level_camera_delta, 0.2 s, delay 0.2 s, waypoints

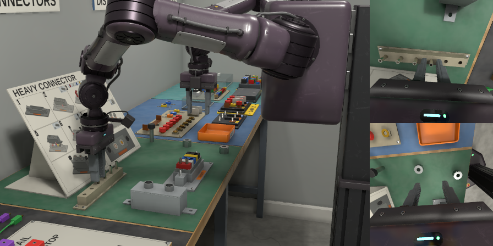R 43 333 1390, 0 100 0, 96 0 -29, 47. L -219 414 1034, 0 100 0, -29 0 -96, 21. Base. Camera 464, 0 26 97, 100 0 0

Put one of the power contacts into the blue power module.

R500500500500500499500 L500501500500500500500 B500500500
